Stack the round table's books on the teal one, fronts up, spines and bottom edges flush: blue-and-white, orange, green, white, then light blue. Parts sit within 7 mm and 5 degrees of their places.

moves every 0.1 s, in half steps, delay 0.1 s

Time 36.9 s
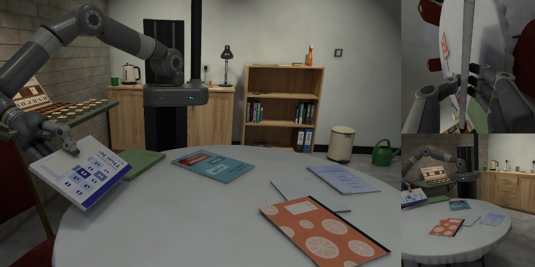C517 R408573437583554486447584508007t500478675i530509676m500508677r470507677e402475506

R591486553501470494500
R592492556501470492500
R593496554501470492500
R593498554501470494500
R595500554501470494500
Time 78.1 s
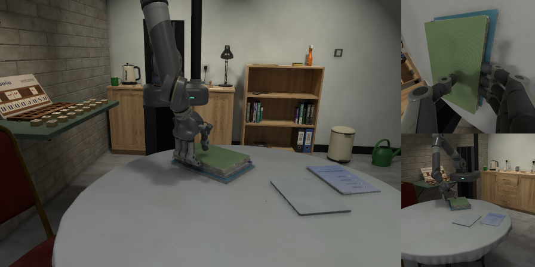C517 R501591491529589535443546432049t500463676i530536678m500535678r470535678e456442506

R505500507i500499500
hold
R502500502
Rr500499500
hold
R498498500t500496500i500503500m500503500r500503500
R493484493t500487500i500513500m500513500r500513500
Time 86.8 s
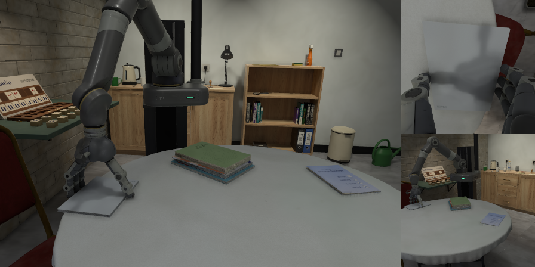C517 R422604442499600500401499513152t500403674i530579678m500578678r470578678e442455497

R459504505500498502500t500509504m500497501
R477504504t500510505i500496501r500497501
Rt500511505
Rt500512505m500497501
Rt500513505i500496501r500497501
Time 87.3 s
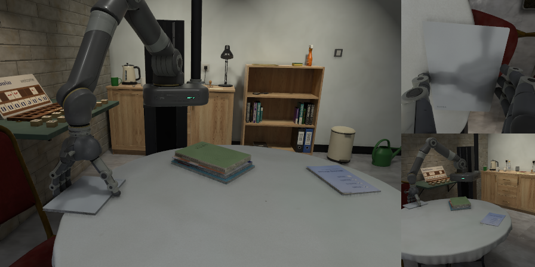C517 R413604443499600500401499512151t500404674i530578678m500578678r470578678e437456498

Rt500510505i500497501
R498500502t500503501i500499500m500499500r500499500
R498494502t500499499i500501500m500501500r500501500
R498486502502500500500t500497498i500502500m500502500r500502500
R500480500t500496498i500504500m500504500r500504500
R505476497500500498500t500494497i500509500m500509500r500509500
R509476495t500499500i500508500m500509500r500509500
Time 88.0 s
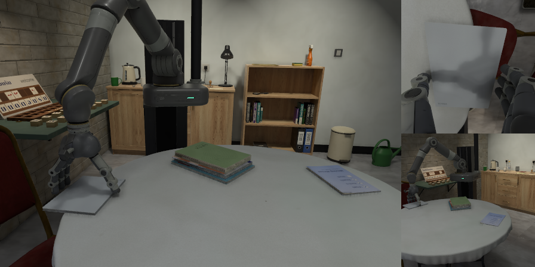C517 R412601443499600500401499512153t500402673i530580678m500580678r470580678e437454499

R505484497t500504502i500508499m500509499r500509499
Rt500507504
Ri500503500
Rt500504502
Rt500507502i500494501m500494501r500494501
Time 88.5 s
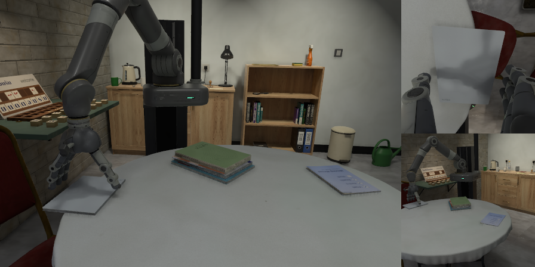C517 R413598443500600500401500512153t500404674i530591677m500591677r470591677e438452500

R494496501499500496500t500514501i500487501m500489501r500487501
R486492502498500489500t500512500m500487500r500487500
R482492501498500488500t500510499i500489499m500489499r500489499
R482492501498500488500t500507499i500490499m500490499r500490499
R484492501498502486500t500507500i500489500m500488500r500488500
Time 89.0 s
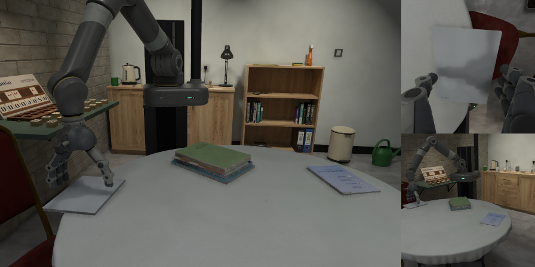C517 R411596443506600499401506512136t500419676i530578679m500578678r470577678e432452502

R482492501498502486500t500507500i500488500m500487500r500487500
R479494503498500486500t500507500i500488500m500487500r500487500
R480492501498500486500t500508500i500488500m500488500r500487500
R479492503499500484500t500509500i500488500m500487500r500487500
R479492503499500484500t500509499i500488500m500487500r500487500
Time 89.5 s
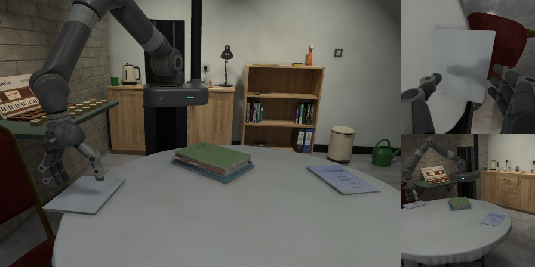C517 R406594443519598498403519512109t500428676i530561678m500560678r470559678e422454506

R481494503499500484500t500510500i500488500m500488500r500488500
R482494501499502482500t500511500i500488500m500488500r500488500
R482496501497502481500t500511500i500488500m500488500r500488500
R482498501497500481500t500512500i500488500m500488500r500488500
R482500501497500481500t500511500i500488500m500489500r500490500e455530515
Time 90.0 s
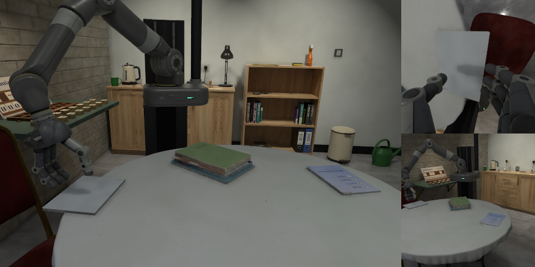C517 R401592444535594496407535512078t500441676i530543678m500542678r470541678e411459510

R484504501497500481500t500512500i500495500m500495500r500495500e455532513
R483508503499500482500t500512500i500495500m500495500r500496500e460536510
R484510501499502484500t500512500i500496500r500498500
R486514502497502483500t500512500
R486514502497500481500t500503500m500498500r500498500
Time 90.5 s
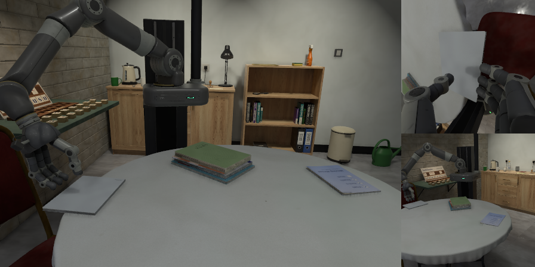C517 R397594444550586494414550512051t500457676i530533678m500532678r470531678e400468513

R486516502497500481500t500512497i500493499m500493499r500493499
R490518500497500481500t500502499i500499500m500499500r500500501
R489518502497500483500t500512497i500495499m500495499r500496499
R489518502499500484500t500501501i500503500m500504500r500504500
R490520500499500484500t500500501r500503500
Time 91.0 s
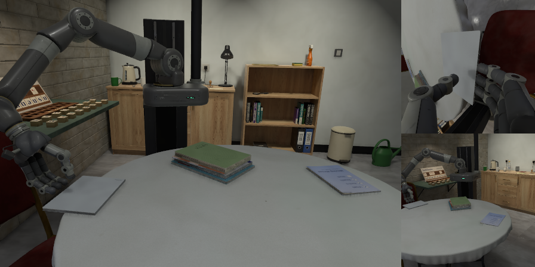C517 R394598445564576492424565510037t500467675i530528678m500527677r470528678e391481514

R492522501499500484500m500504501
R494520501497500483500
R494520501497502483500
R494520501498502486500
R494518501498500488500
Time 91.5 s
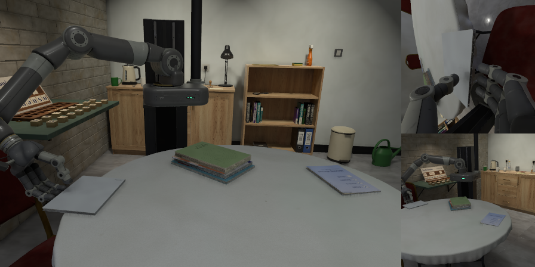C517 R392603445575565490435576509040t500468676i530530678m500531678r470530678e386497514

R496516501498500488500
R498514502498500488500
R498510500498500488500
R500506500500500490500
R502502500499500494500
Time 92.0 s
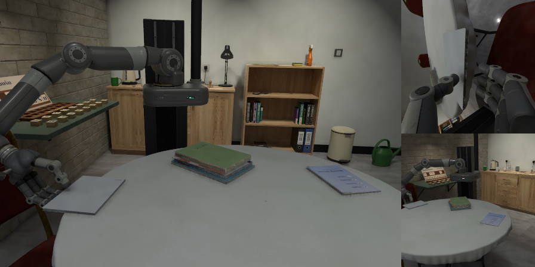C517 R391607445583555489445583507040t500468676i530530678m500531678r470530678e384510514

hold
hold
R500500500
R502500500t500504500i500497500m500496500r500496500
R516500499i500496500m500495500r500495500
R533500495t500504500m500495500
